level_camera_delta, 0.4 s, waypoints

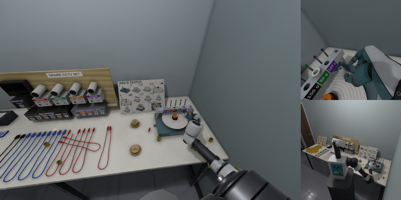R 295 610 578, -24 57 78, 95 -1 30, 15, tips 15 26 124, 15 68 125, 7 44 74, -10 40 66, -22 39 59. Base. Camera 738, 0 62 78, 100 0 0

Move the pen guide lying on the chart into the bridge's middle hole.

R491522533501502501499t500500500i500500500m500500500r500500500l500500500 B500500500
